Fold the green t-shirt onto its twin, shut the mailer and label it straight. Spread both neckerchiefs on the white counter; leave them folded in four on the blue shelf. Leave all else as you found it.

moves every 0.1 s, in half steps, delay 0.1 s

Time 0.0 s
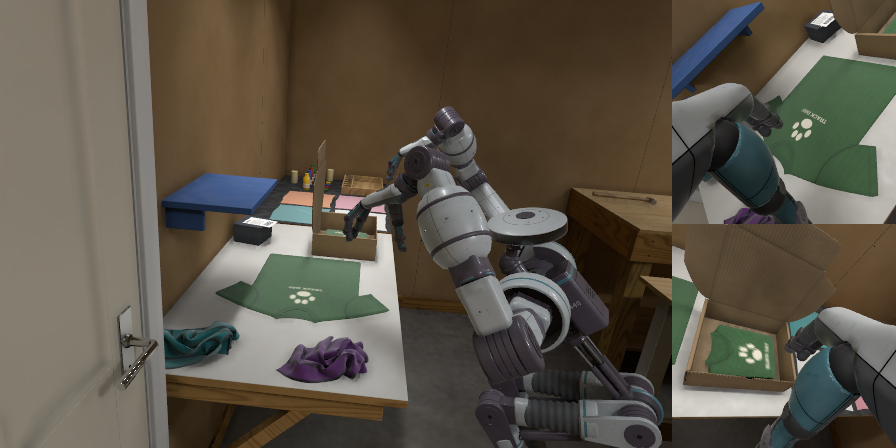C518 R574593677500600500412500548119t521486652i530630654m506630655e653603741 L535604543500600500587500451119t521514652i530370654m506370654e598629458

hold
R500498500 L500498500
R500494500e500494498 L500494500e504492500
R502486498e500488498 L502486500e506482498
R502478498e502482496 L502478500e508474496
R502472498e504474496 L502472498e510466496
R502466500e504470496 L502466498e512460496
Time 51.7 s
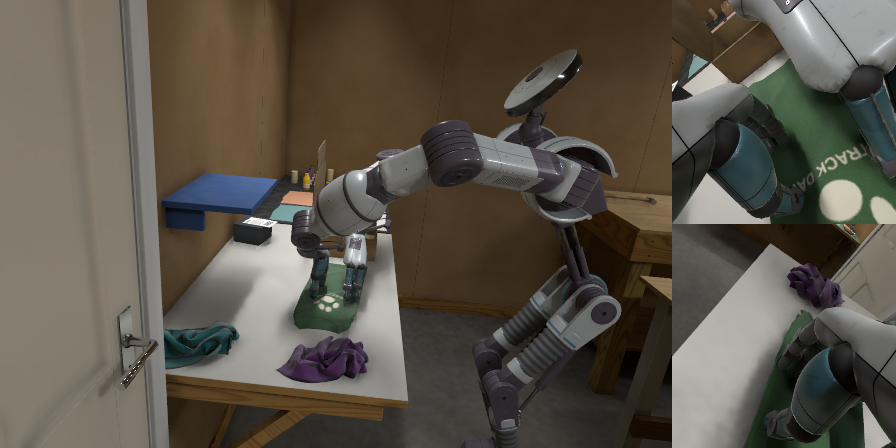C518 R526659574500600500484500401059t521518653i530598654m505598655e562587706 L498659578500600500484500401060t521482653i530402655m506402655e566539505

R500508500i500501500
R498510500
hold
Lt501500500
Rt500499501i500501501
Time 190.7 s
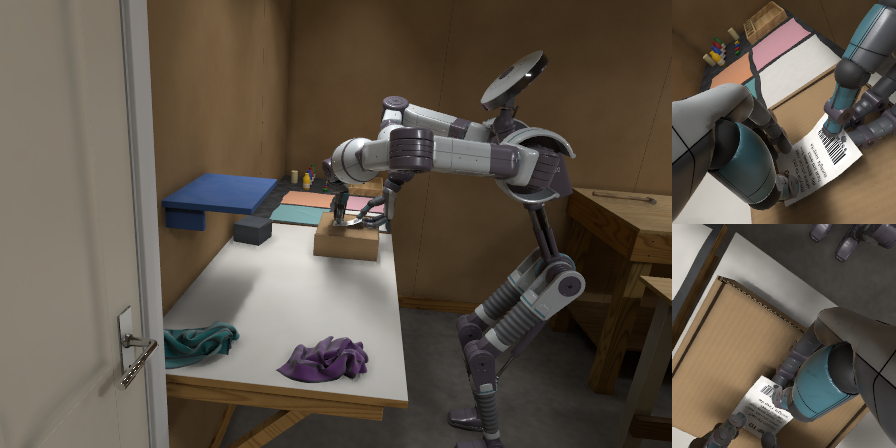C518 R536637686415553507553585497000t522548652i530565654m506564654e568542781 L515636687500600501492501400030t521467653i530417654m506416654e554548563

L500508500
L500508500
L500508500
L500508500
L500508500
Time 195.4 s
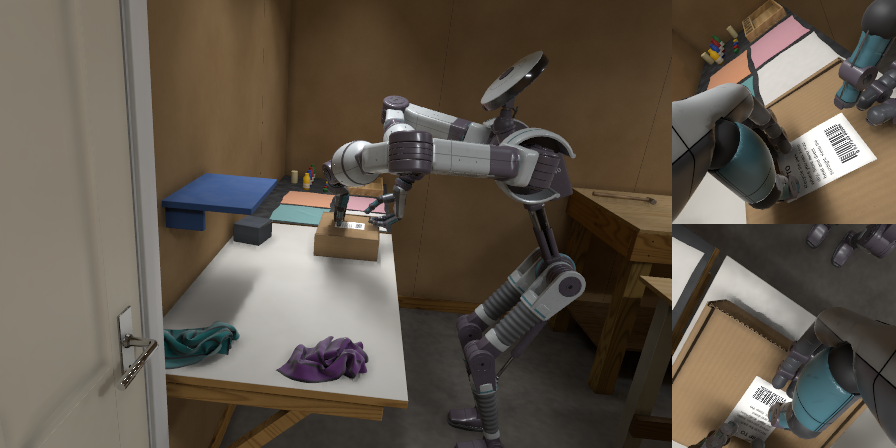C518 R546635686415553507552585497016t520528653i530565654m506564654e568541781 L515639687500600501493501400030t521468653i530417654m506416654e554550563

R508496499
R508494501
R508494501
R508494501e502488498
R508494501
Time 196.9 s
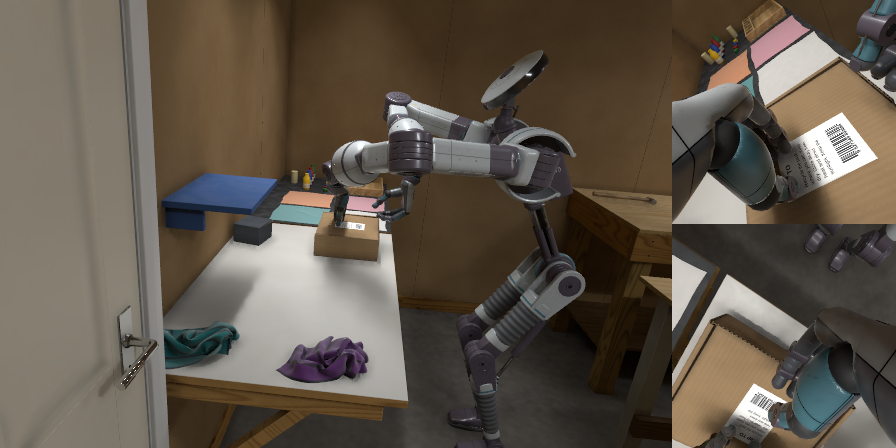C518 R553629687415553507552585496016t520528653i530565654m506564654e570537782 L515639687500600501492501400030t520468653i530417654m506416654e554550563

R502496502 Lt500500501
hold
Lt501500501
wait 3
R500500502
R501502508
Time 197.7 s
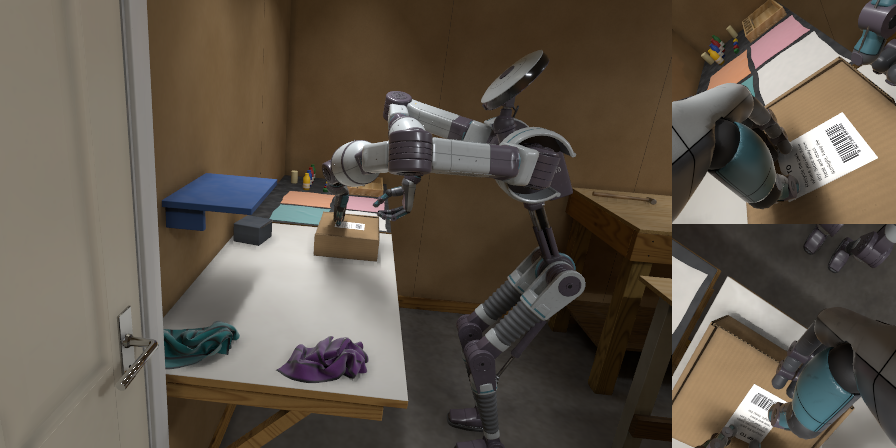C518 R554628688415553507552585496016t520528653i530565654m506564654e570536782 L515639687499600501492501400030t521467654i530417654m506416654e554550563

R499502512
R499502512 Lt501501500
R499500510
R499500510
R499502512
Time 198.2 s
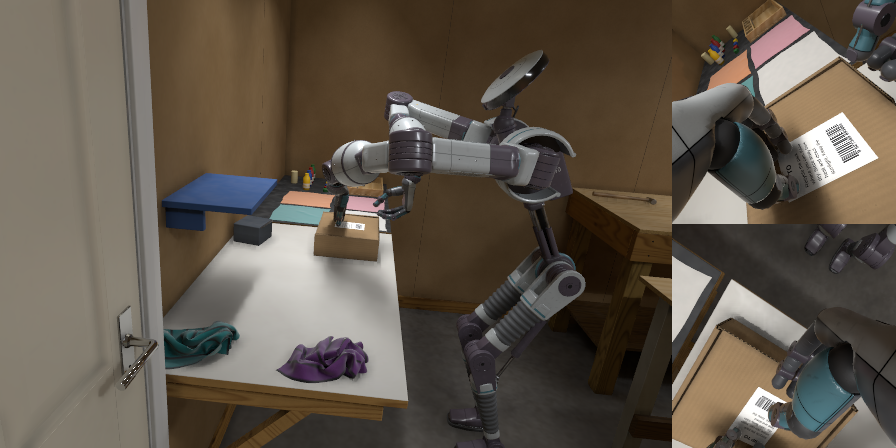C518 R554628690415553507553585496016t520528653i530565654m506564654e572536785 L515639687499600501492501400030t521468653i530417654m506416654e554550563

R499502512
R499502512
R499502512
R499502512
R499502512 Lt502500500
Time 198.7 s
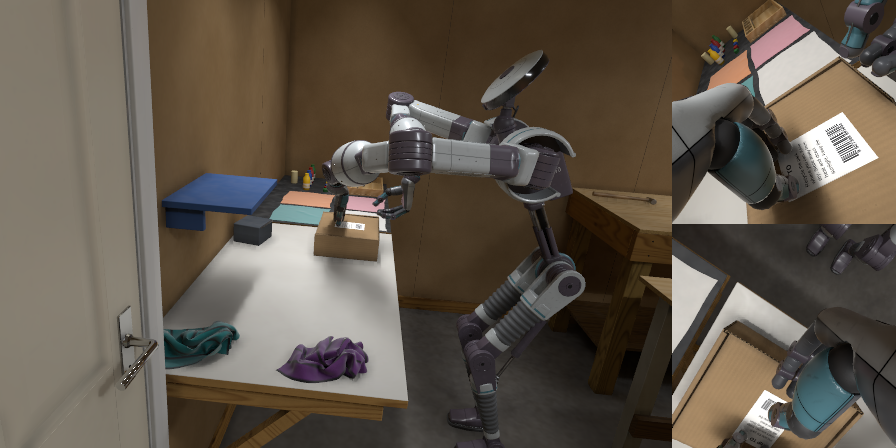C518 R554629693415553507552585497016t520528653i530565654m506564654e574537789 L515639687499600501492501400030t521467653i530417654m506416654e554550563

R499502512
R499502512
R497502512
R497504512
R499504512
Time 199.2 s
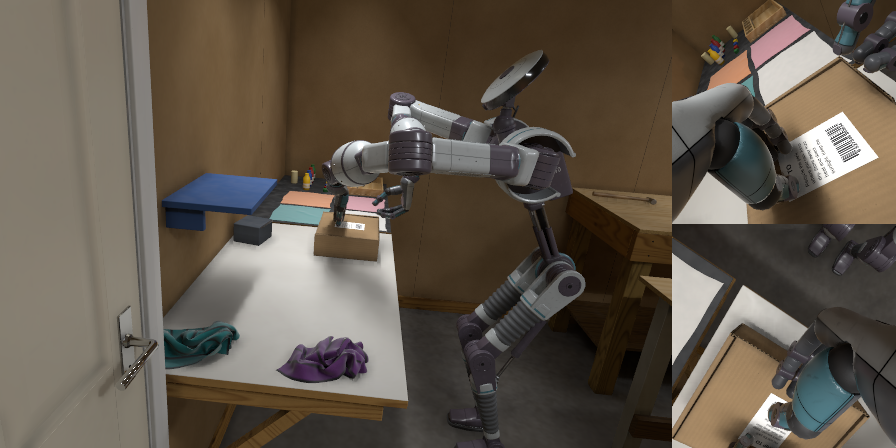C518 R554629696415553507553585496016t520528653i530565654m506564654e577538792 L515639687499600501492501400030t521467653i530417654m506416654e554550563

R499504512
R499504510
R499504510
R499502512
R497502512
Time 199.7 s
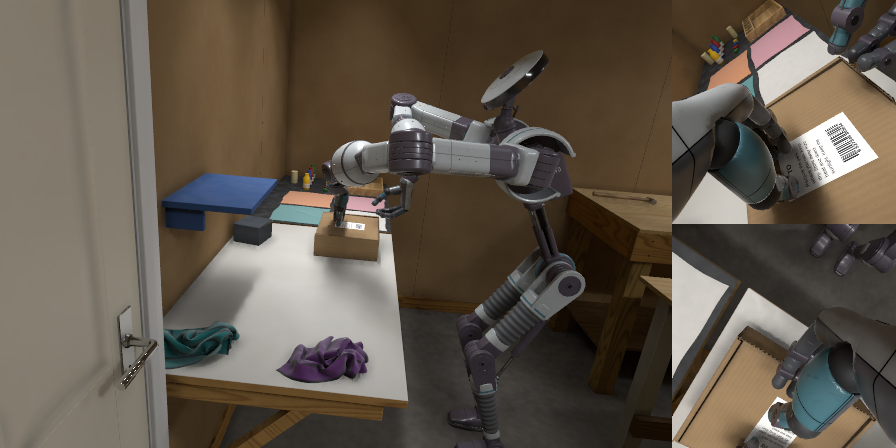C518 R553630699415553507552585496016t520528653i530565654m506564654e579538795 L515639687499600501492501400030t521467653i530417654m506416654e554550563

R497504512
R497506510
R499504510
R497504510
R497504512e509498509
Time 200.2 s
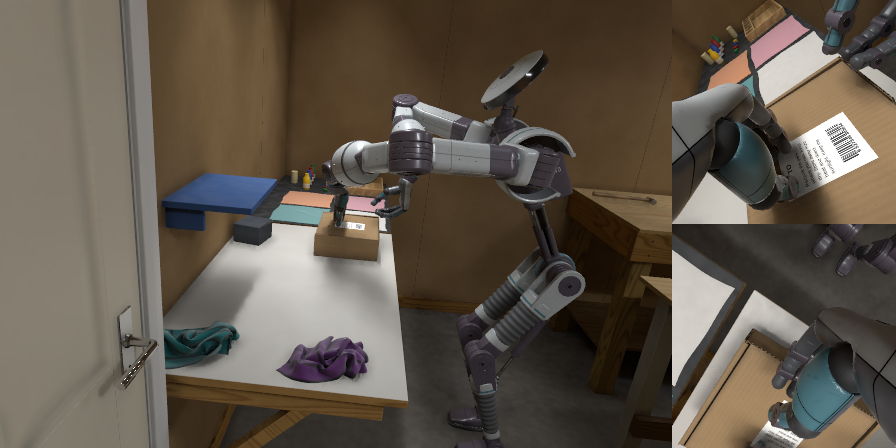C518 R553631702415553507553585496016t520528653i530565654m506564654e582539798 L515639687499600501492501400030t521467653i530417654m506416654e554550563

R497506512e509498507
R499504510
R497504510
R497506510
R497508510 Lt501500501
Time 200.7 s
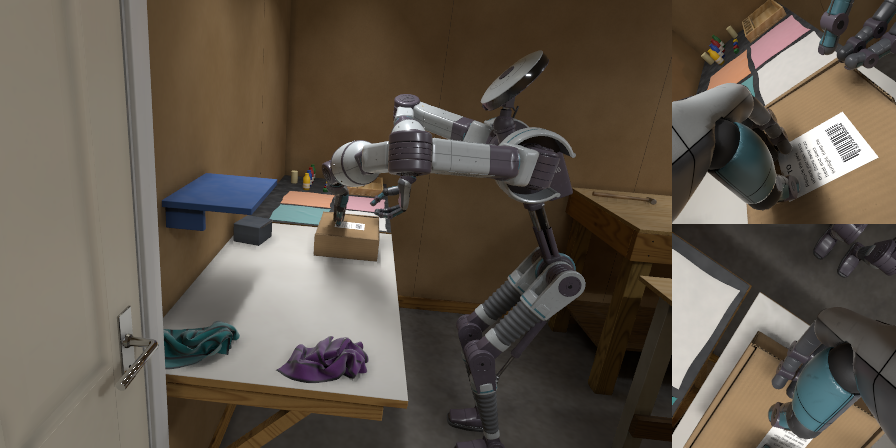C518 R552632705415553507553585497016t520528653i530565654m506564654e584539801 L515639687499600501492501400030t521467653i530417654m506416654e554550563

R497508510
R497508510
R497508508
R497506508
R497506510
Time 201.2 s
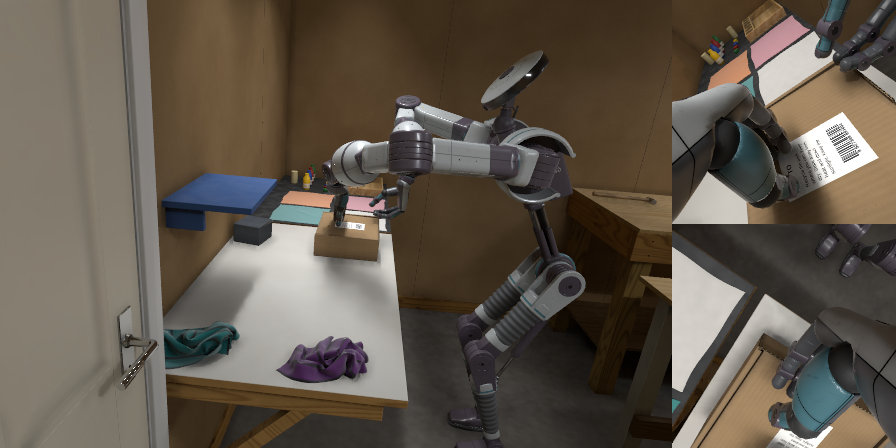C518 R552634708415553507552585496016t520528653i530565654m506564654e586541803 L515639687499600501492501400030t521467654i530417654m506416654e554550563

R497508510
R497508508
R497508508 Lt502500500
R497508508
R497508508 Lt502500499
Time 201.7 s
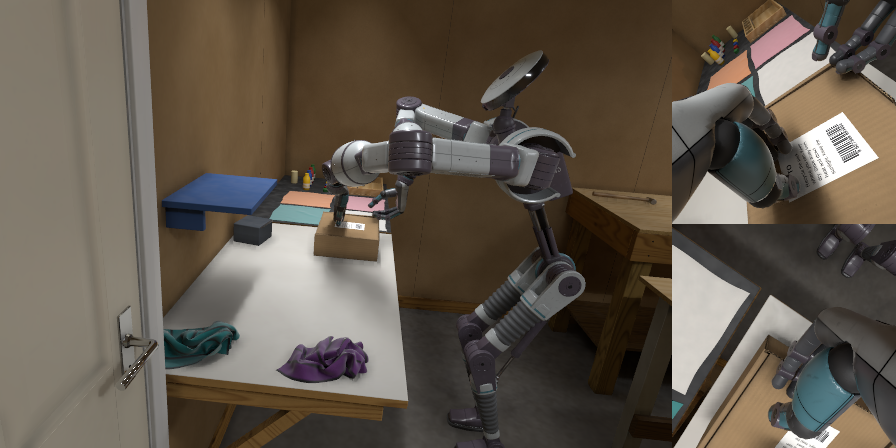C518 R551636710415553507552585496016t520528653i530565654m506564654e588542805 L515639687499600501492501400030t521467654i530417654m506416654e554550563

R496506506
hold
hold
Lt501500500
R500502500
R500504500 Lt501500501
